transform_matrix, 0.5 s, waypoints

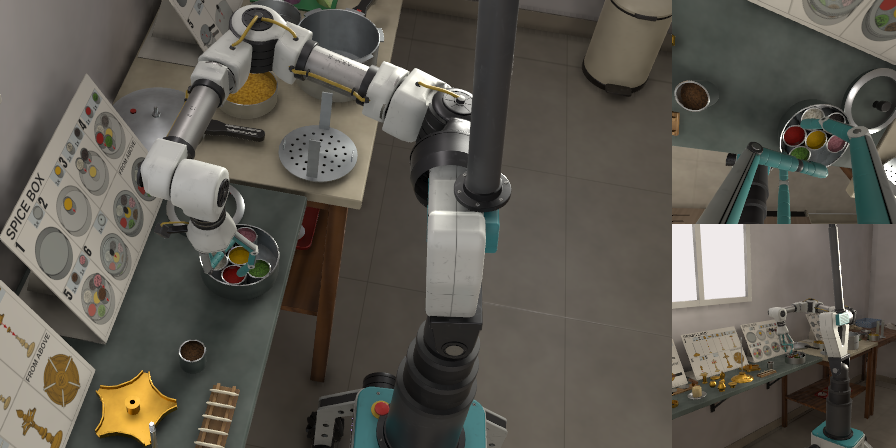R 444 -26 86, -6 -18 -98, -32 -93 18, 70, tips 0 53 155, 31 18 199, -31 17 199. Camera 246 1029 1479, 0 -66 -76, -99 -9 8
matrix: 0.947 -0.315 -0.058 0.444 -0.320 -0.931 -0.175 -0.026 0.002 0.185 -0.983 0.086; gripper: 0.070; thumb: 0.000 0.053 0.155; index: 0.031 0.018 0.199; middle: -0.031 0.017 0.199

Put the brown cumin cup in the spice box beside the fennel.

matrix: 0.828 -0.558 -0.049 0.477 -0.560 -0.825 -0.071 0.127 -0.001 0.087 -0.996 0.064; gripper: 0.071; thumb: 0.000 0.054 0.154; index: 0.031 0.017 0.199
